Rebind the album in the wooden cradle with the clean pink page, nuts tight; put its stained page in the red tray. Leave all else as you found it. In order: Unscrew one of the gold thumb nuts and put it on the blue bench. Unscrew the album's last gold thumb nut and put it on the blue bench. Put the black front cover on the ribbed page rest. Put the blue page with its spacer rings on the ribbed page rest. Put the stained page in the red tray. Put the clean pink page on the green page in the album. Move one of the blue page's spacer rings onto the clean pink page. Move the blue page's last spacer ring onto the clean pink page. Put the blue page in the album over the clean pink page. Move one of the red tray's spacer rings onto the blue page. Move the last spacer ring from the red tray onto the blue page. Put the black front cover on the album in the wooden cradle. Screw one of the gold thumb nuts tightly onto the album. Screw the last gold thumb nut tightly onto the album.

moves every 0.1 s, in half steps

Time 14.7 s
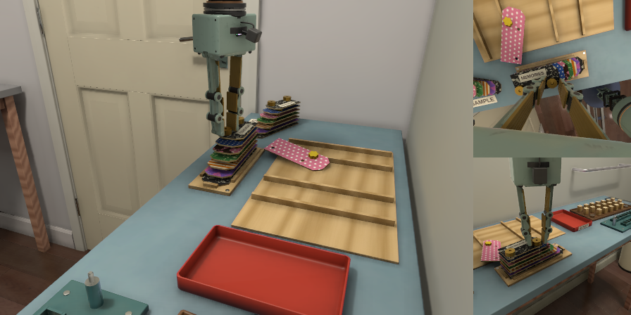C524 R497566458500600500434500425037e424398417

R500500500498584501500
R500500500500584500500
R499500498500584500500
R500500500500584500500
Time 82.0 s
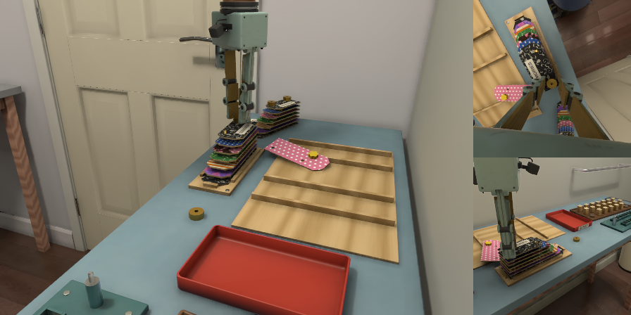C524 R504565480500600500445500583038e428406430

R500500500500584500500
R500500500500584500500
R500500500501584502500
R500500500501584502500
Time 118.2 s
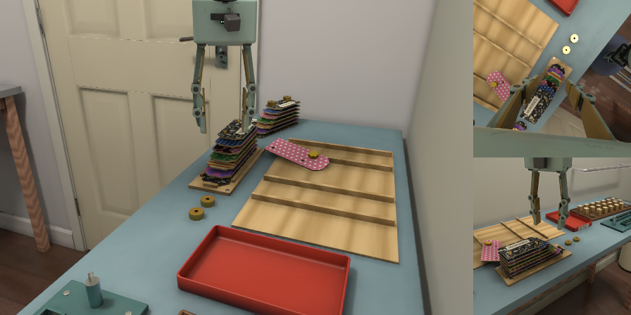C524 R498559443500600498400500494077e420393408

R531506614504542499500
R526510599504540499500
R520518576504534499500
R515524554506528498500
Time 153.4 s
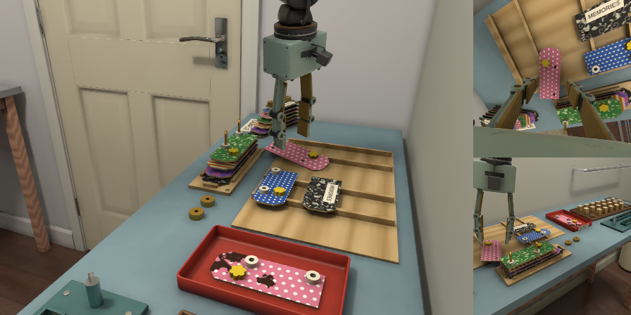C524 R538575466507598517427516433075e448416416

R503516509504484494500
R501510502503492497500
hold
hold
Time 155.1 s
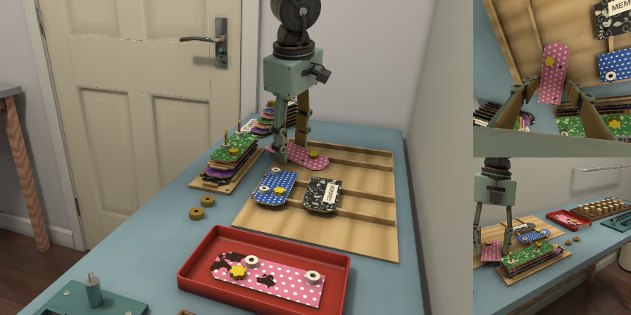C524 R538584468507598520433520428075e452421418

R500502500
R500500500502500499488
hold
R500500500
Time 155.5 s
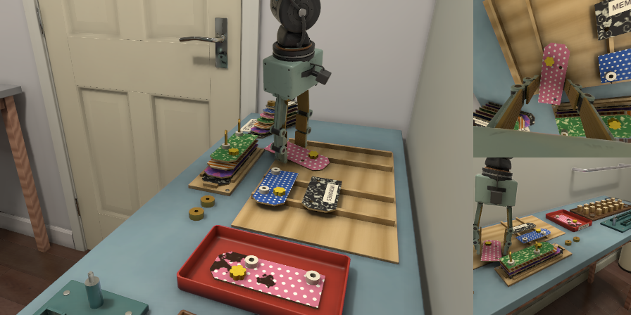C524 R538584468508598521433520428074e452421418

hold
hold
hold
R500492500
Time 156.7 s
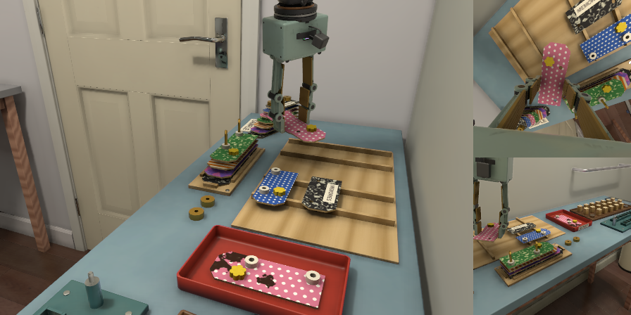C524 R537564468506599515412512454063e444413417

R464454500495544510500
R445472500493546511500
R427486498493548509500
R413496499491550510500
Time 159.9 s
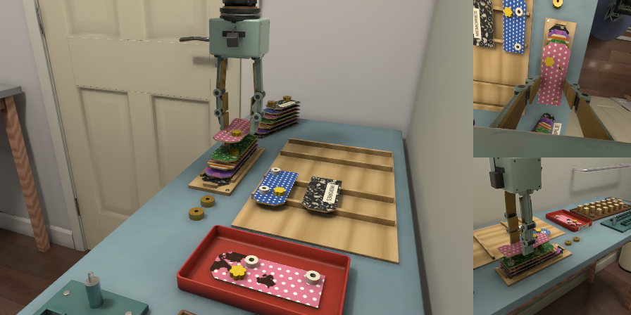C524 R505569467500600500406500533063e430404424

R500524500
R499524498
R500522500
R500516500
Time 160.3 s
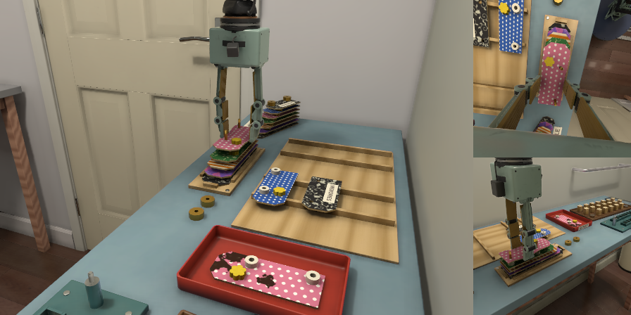C524 R505574467500600500406500533063e432406425

R500512500500500500514
hold
hold
hold
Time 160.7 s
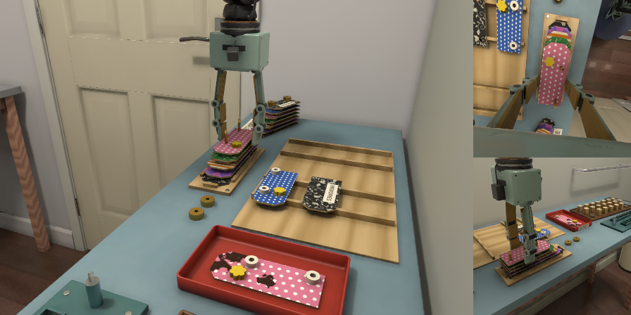C524 R505576467500600500406500533077e433407425

hold
hold
R500490500
R500476500
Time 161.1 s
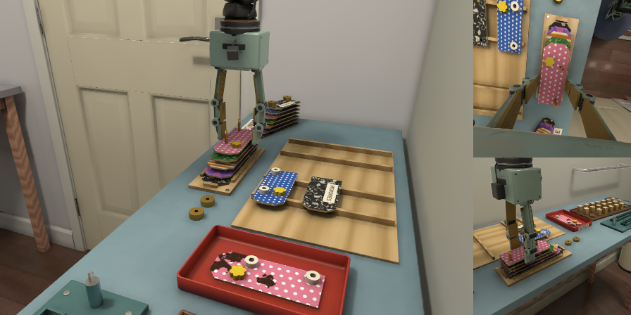C524 R505574467500600500406500533078e433407425

R500458500
R501448502
R500452500
R501464496500496500460
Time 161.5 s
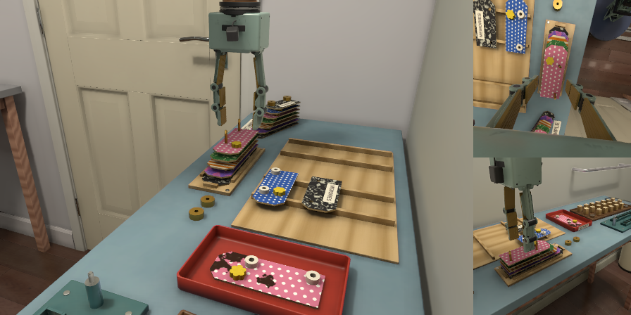C524 R505565467500600500406500533078e428403423

R505476483500486500460
R509478465500476500460
R516484435500466500500
R520492411501458502463
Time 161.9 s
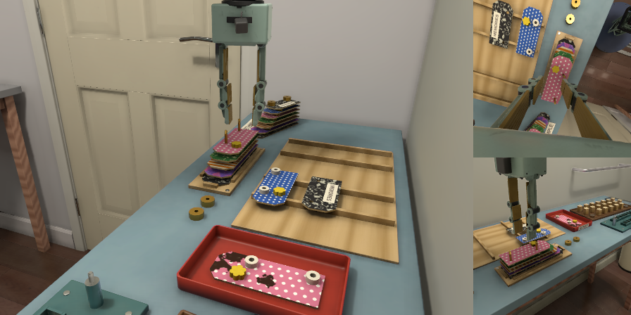C524 R507561458501600500401501514045e427400418

R525498390499450503500
R529498382498446501500
R528498380497444499500
R527502383497446499500
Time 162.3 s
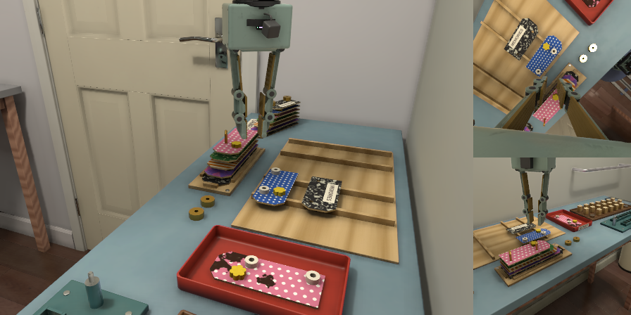C524 R513560434500600501403500476029e429398405

R522514399497450499500
R520528417497452499500
R513546440496452499500
R509560459496456499500
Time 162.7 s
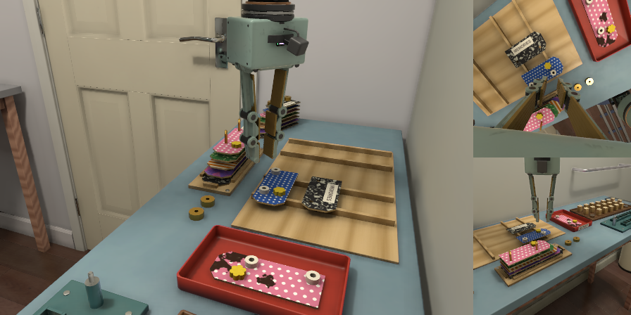C524 R516567418500600501417500444029e434399396

R506564481496464499500
R503556490497472499500
R500540500497480499500
R498524501499488498500
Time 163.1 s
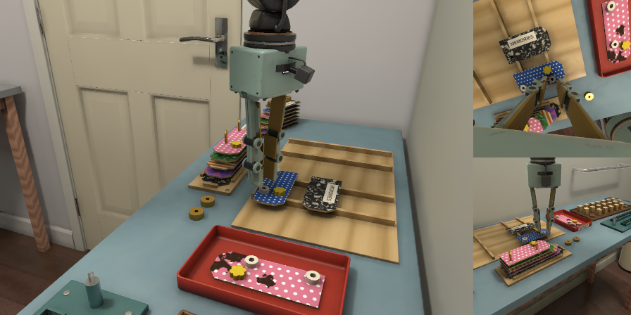C524 R517577416499600500428500430029e441404397

R500512500
hold
R500500500
hold
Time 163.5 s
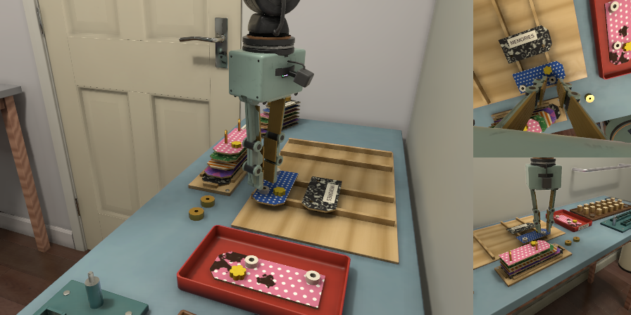C524 R517578417500600500430500429029e442405397

hold
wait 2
R500506500
R500512500
R500516500
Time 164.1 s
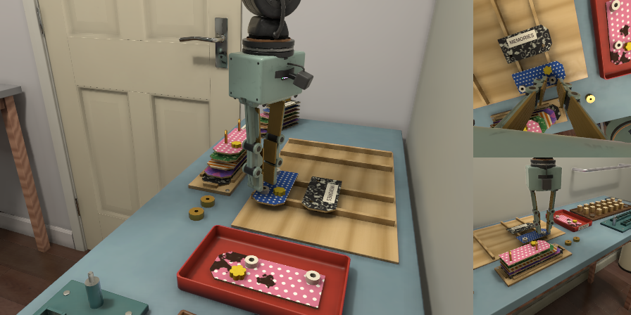C524 R517579417500600500430500429029e442405397

R500516500
R500514500
R500512500
R500506500
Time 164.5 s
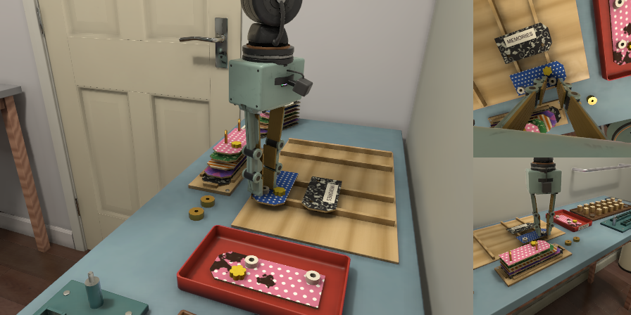C524 R517582417500600500430500429029e444407398

hold
hold
R500500500500500500487
hold
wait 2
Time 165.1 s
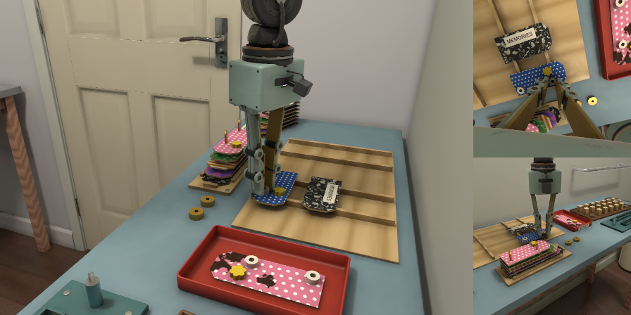C524 R517583417500600500430500429018e444407398

hold
hold
R500500500500500500497
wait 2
R500490500
R500478500
R500454500
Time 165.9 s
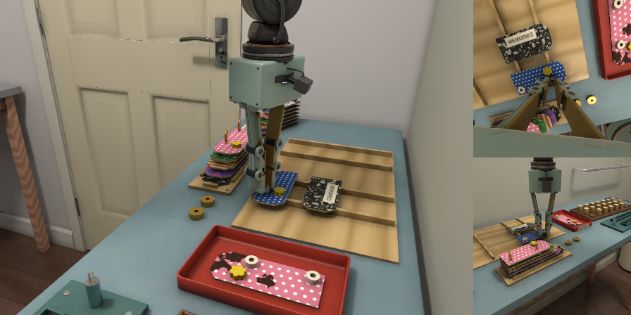C524 R517581417500600500430500429018e443406397

R499438503
R494422508
R489420518
R485432535
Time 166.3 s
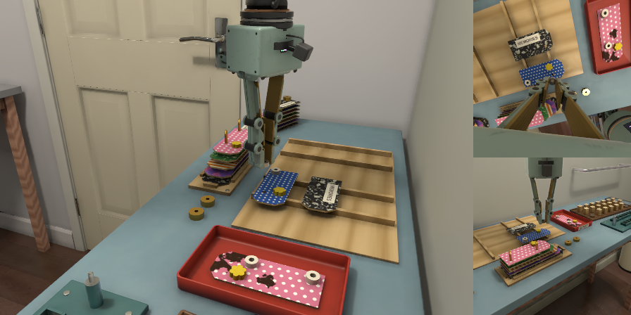C524 R516566418501600501430501429018e434399396

R477450550
R468472573
R457486589
R451494602
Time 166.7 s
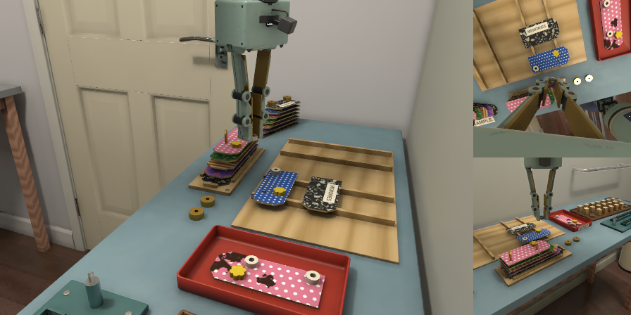C524 R509559432501600500430500429018e426395402

R450500604
R453504597
R459508584
R468514566
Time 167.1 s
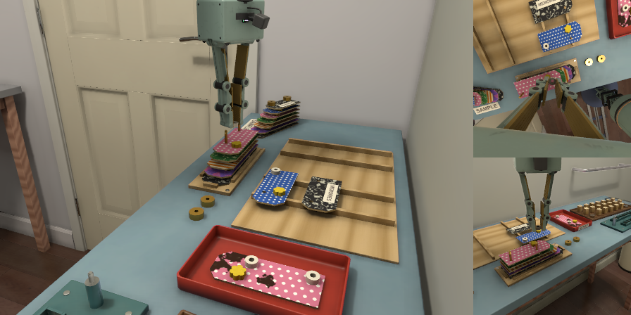C524 R500559452501600499430500429018e421395413

R477518548
R486520528
R494516513
R499510503
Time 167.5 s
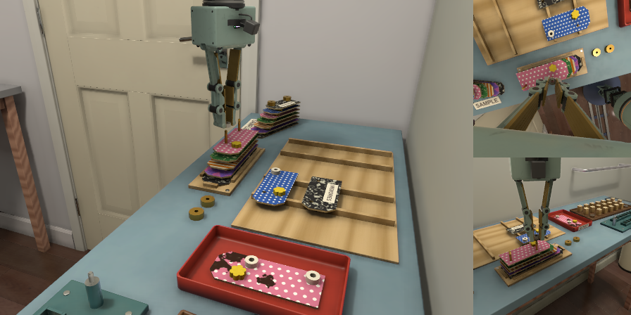C524 R496562459500600499430500429018e422396417

hold
hold
R500500500500500500500
hold
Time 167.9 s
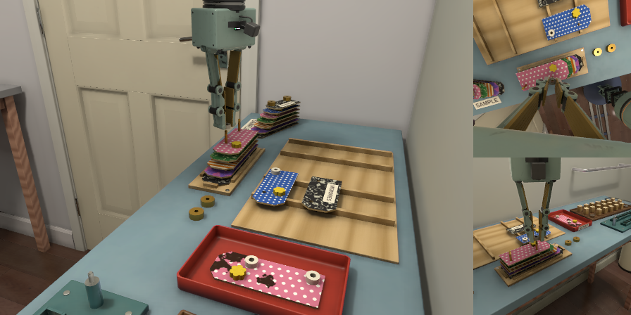C524 R496563459500600500430500429018e422396417

hold
hold
R500504500
R500508500
R500510500
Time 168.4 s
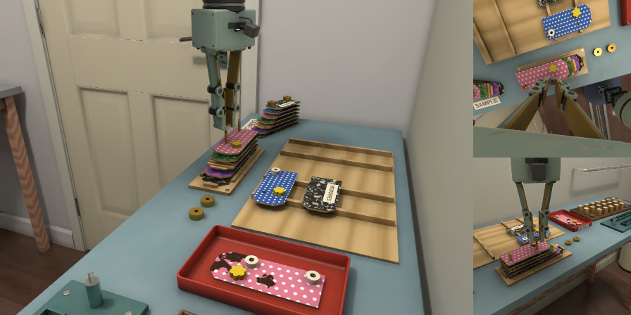C524 R496564459500600500430500429018e422397417

R500510500
R500508500
R500508500
hold
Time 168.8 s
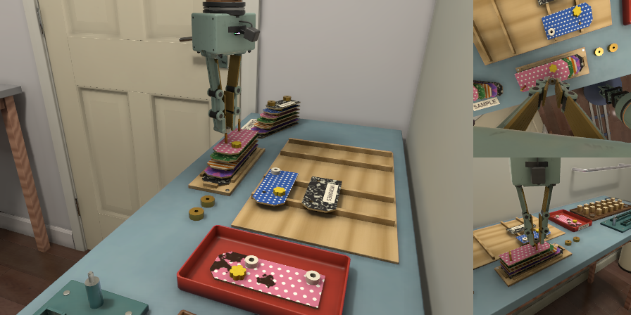C524 R496566459500600500430500429018e423398418

hold
hold
R500508500
R500518500
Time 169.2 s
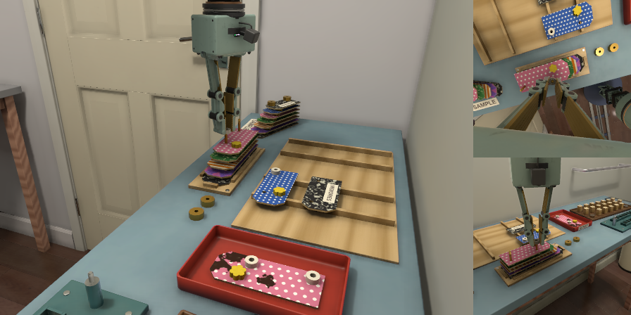C524 R496566459500600500430500429018e424398418

R500528500
R500528500
R500524500
R500516500500500500511
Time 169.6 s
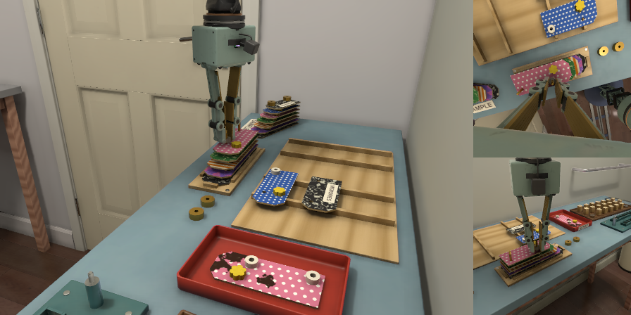C524 R496572459500600500430500429018e426400420

R500508500
hold
hold
hold
hold
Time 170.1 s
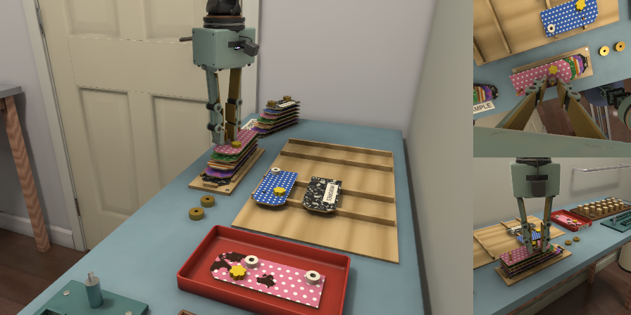C524 R496573459500600500430500429029e427401420

R500490500
R500476500
R500460500
R501454497
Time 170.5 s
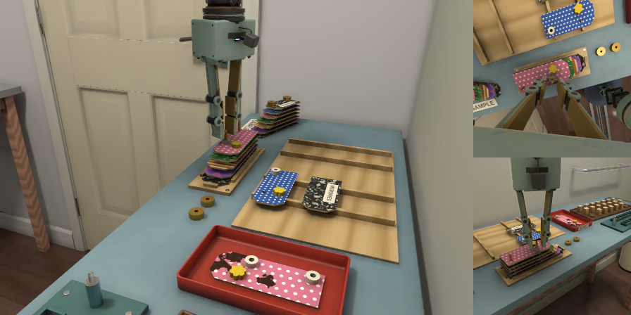C524 R496568459500600500430500429029e425399419

R507458495
R517470488
R538482474
R559488456
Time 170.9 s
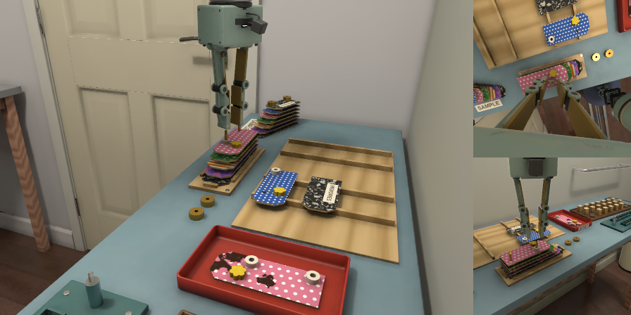C524 R501561455500600500430500429029e423397415

R580492443
R590502435
R586512438
R572526445
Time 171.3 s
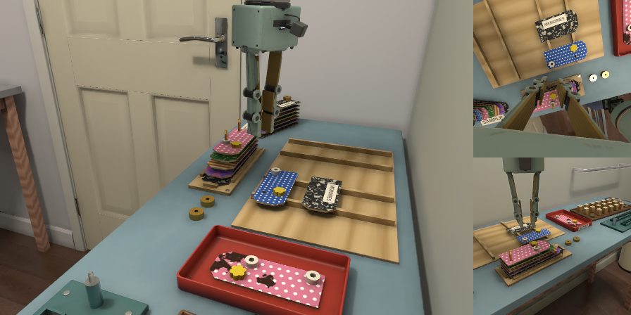C524 R519562443498600501430499429029e433402409

R554544460
R539560472
R523564486
R509558495
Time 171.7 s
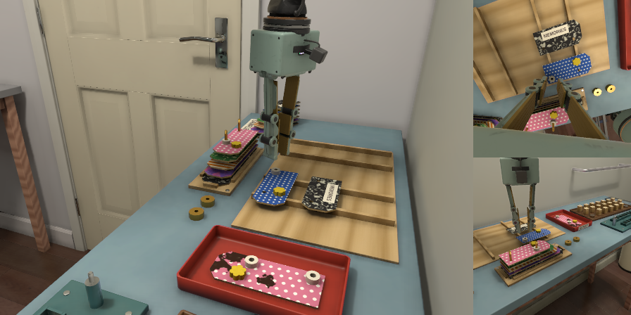C524 R526573437498600500430499429029e444409408

R500542500
R498528501
R500512500
hold
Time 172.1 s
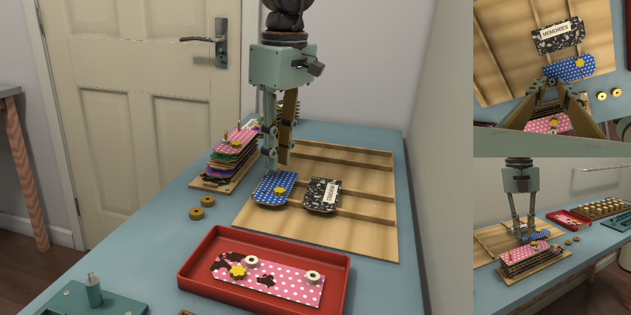C524 R526578437500600500430500429029e446412409

hold
hold
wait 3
R500508500
R500514500
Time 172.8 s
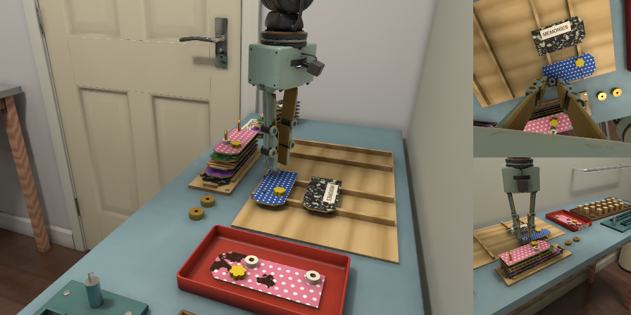C524 R526579437500600500430500429029e446412409

R500518500
R500514500
R500512500
R500512500
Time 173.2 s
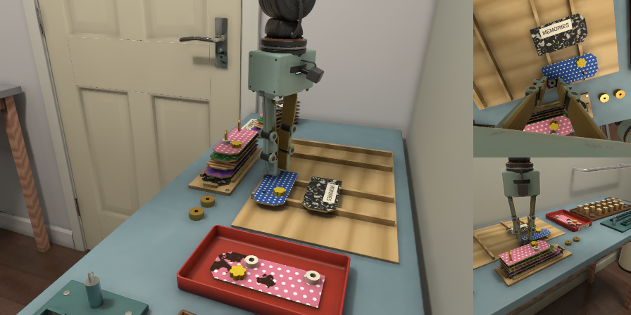C524 R526581437500600500430500429029e448413410

hold
hold
R498500501500500500486
hold
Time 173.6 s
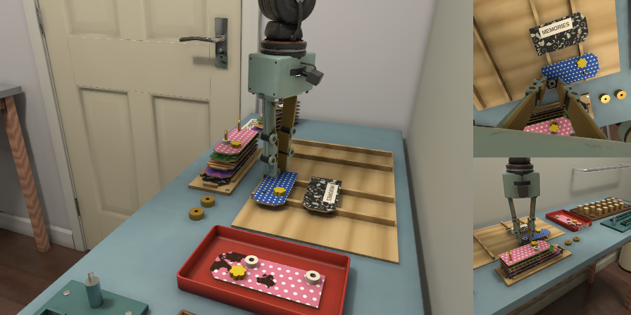C524 R526583437500600500430500429029e448414410

hold
hold
hold
hold
R500490500
